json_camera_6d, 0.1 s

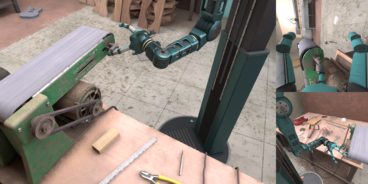R -72 -222 997, -70 -9 71, 3 99 16, 148, tips 0 -84 153, 73 42 153, -75 44 151. Camera 787, 0 -74 -67
{"arm": {"position": [-0.072, -0.222, 0.997], "rotation": [0.714, -0.133, 0.687, 0.033, 0.987, 0.156], "gripper": 0.148, "thumb": [0.000, -0.084, 0.153], "index": [0.073, 0.042, 0.153], "middle": [-0.075, 0.044, 0.151]}}

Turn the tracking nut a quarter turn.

{"arm": {"position": [-0.074, -0.237, 0.987], "rotation": [0.763, -0.060, 0.644, 0.072, 0.997, 0.008], "gripper": 0.139, "thumb": [0.000, -0.084, 0.153], "index": [0.073, 0.042, 0.153], "middle": [-0.065, 0.038, 0.155]}}
